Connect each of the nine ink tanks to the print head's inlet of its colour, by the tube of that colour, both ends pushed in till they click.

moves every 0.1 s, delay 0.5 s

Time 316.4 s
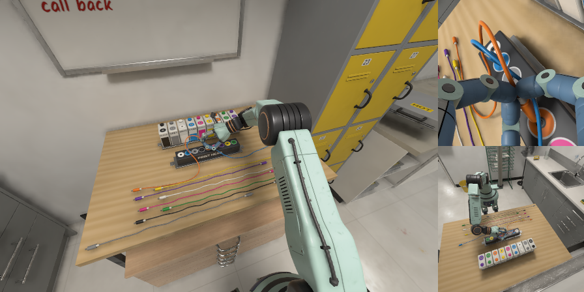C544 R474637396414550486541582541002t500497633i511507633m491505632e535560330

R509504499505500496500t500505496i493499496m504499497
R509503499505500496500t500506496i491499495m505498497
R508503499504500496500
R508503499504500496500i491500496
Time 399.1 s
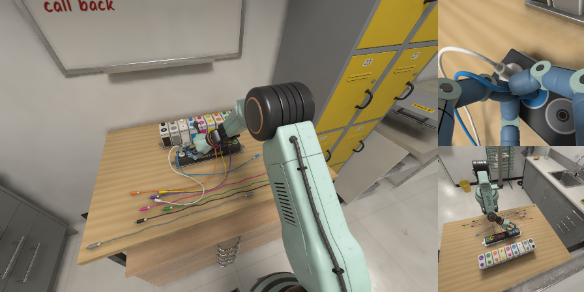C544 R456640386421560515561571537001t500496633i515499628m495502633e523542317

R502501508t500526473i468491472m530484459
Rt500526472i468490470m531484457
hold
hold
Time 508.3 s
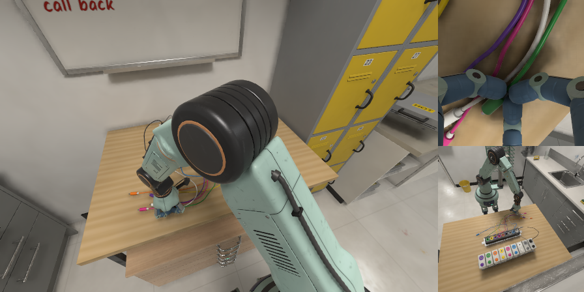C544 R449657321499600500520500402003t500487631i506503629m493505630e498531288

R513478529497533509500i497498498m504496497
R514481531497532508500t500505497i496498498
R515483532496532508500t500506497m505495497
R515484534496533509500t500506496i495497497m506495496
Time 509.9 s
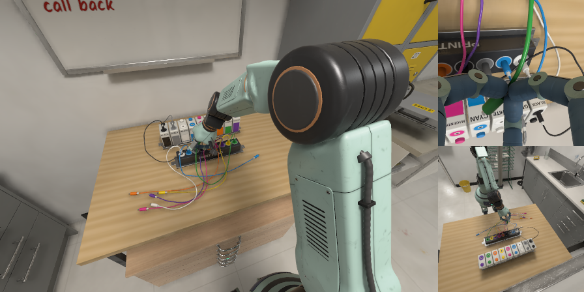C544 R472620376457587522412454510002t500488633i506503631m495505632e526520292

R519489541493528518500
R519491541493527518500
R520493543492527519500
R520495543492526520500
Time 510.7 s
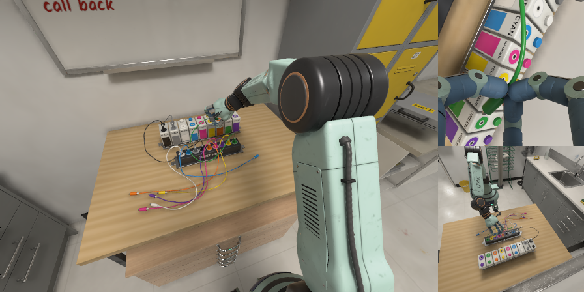C544 R488608412447570547484437576002t500488633i506503631m495505632e533526303

R515515537492520522500
R511524530492517520500
R507528520493512515500
R502528511495508510500
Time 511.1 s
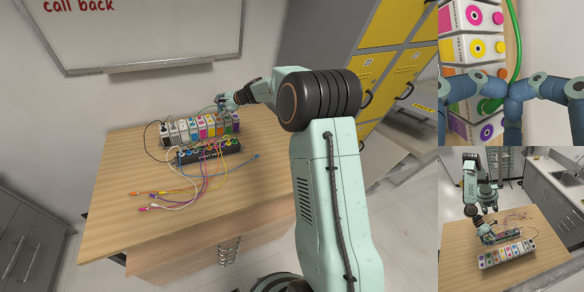C544 R497606432446560559534451580002t500488633i506503631m495505632e536535313

R500521505i495498496m505495496
R499512502500501501500t500504498i497499499m503496498
R500505501500500500500i498499499m502496498
R500502500
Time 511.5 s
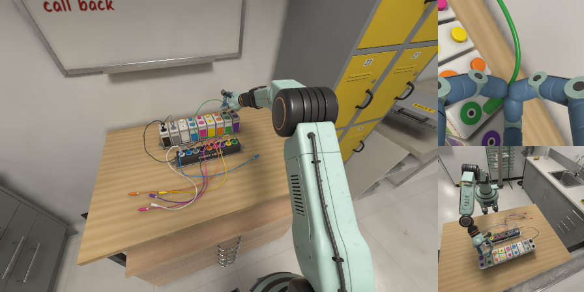C544 R503614447447551567567477570002t500488633i506503631m495505632e539547323

hold
hold
R500500498
R501499497
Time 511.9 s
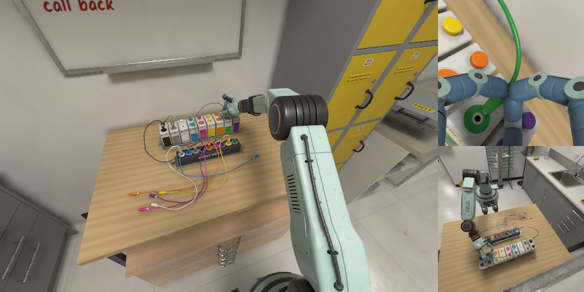C544 R503621449447550568572484568002t500488633i506503632m495505632e539553327

R502499496
R502500496
hold
hold
hold
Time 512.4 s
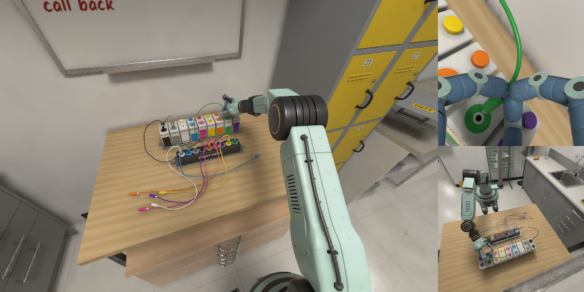C544 R503622449447550568572484568002t500488633i506503632m495505632e539553327

R500503499i497498498m503496497
R500505499t500505497
R500506499
R501506500
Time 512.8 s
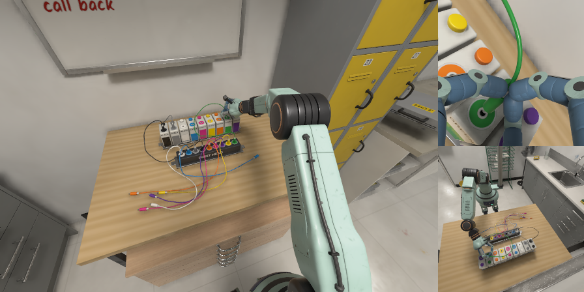C544 R504621447447550568572484568002t500488634i506503632m495505632e540552326

R502506499497500500500i495498497m504495497
R503506498494500501500t500506496i494497496m505494496
R503505498494500501500t500507495m505494495
R503505498494500501500t500508495i492497495m506493495
R504505498493500500500t500509494i491496494m506493494
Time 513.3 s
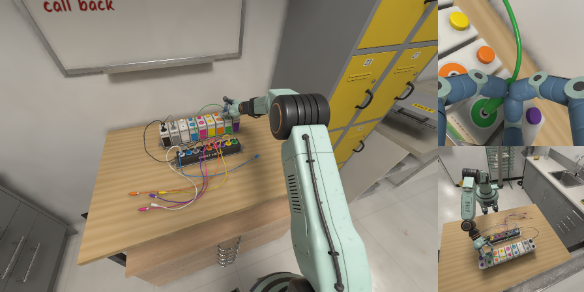C544 R504623447447550568572484568002t500488634i506503632m495506632e539552327

R504506498493500500500i490496494
R505506498493500501500
R505507499494500501500m506492494
R504507499496500500500
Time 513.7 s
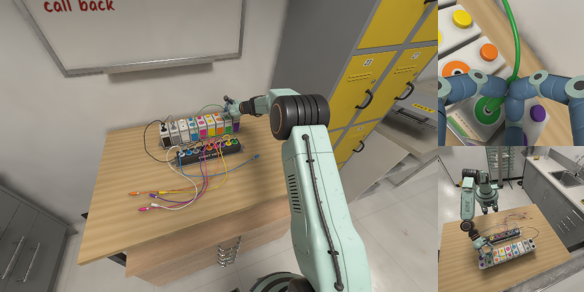C544 R505623447446553565572489569002t500487634i508503632m496506632e540553327

hold
hold
hold
R505508500499500499500t500514490i484494488m512489487
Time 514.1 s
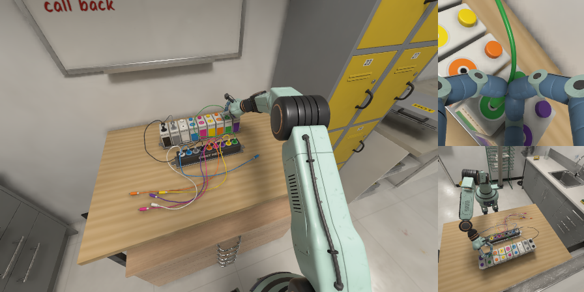C544 R505623446445558560572496569002t500488634i508502632m497506632e541554328

R507508500t500520484i477490479m519485478
R506510500t500521482i476489476m520485475
R504513501499500499500
R503516501t500522482m520485476
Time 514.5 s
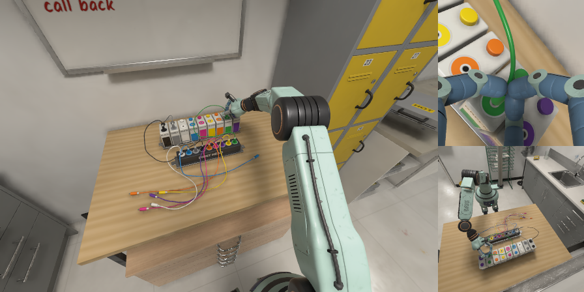C544 R506623445445560558572499569002t500487634i508501631m497506632e541554328

R503519501
R503522502
R503524502t500519485i478490481m517486480
R501522503t500518486i479491483m516487482
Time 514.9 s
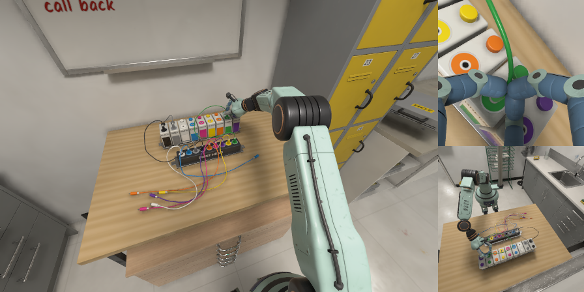C544 R507623445445560558572499569001t500488634i508501631m498505631e542554328

R500520503t500516489i482493487m513488486
R500512503t500513491i485494490m510490489
R499504504t500511493i488496493m507492492
R499502504t500508495i491498496m504494496
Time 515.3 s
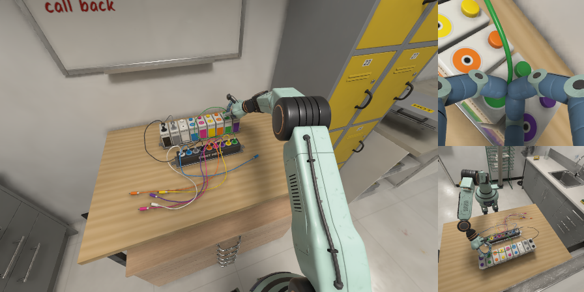C544 R508625445445560558572499569001t500488634i508501631m498505631e542554329

Ri492499497
Ri491498495m505494495
Rt500509494i490498495m506494494
hold
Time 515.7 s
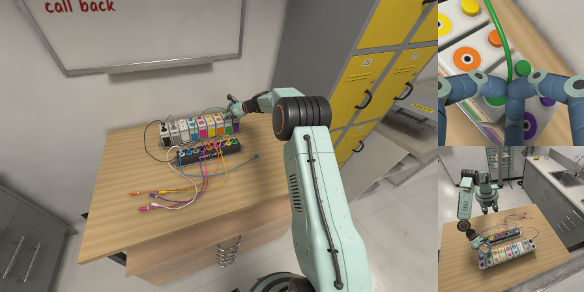C544 R508625445445560558572499569001t500488634i508501631m498505631e542554329

R500502502t500505495i495500496m501497496
R500501502t500496498i505506500m491502500
Rt500490500i512510501m485506501
R501500501t500489500i513510502m486507501
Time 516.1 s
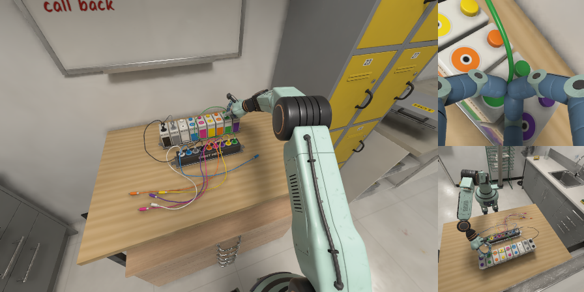C544 R508624445445561558572499569001t500487634i508501631m497505632e542554328

R501498499t500493500i509506502
R501496498
R502492496501499499500
R503486492502497497500
R501476485505492493500
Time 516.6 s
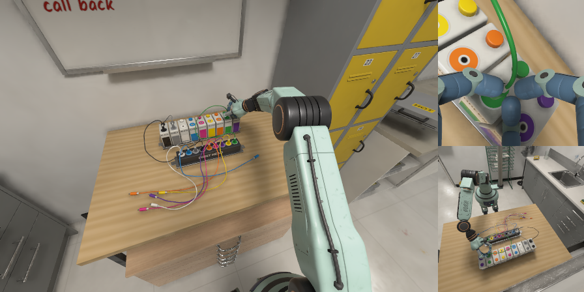C544 R508625445446561558572499569017t500481633i514508632m487508632e542554328

R496469477508487488500
R487465467511480483500
R478466460513474479500
R470474455513469477500
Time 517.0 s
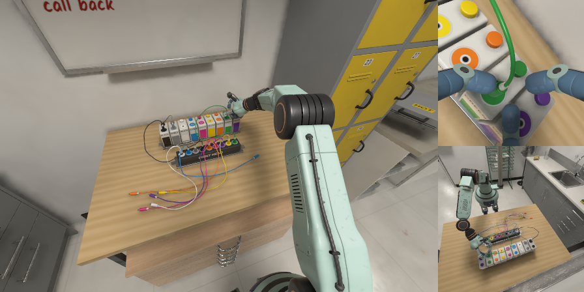C544 R509622443446561558571497570030t500477633i520512633m480511632e542552327

R464485452512466477500
R460495451512465478500
R458501450511463479500
R459505449511462480500
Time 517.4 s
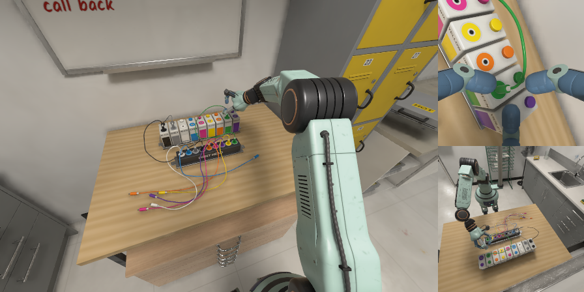C544 R505608432445564554549473583030t500477633i520512633m480511632e541540318

R459507449511461481500
R459507450511461482500
R459507451511460483500
R461507452511459485500
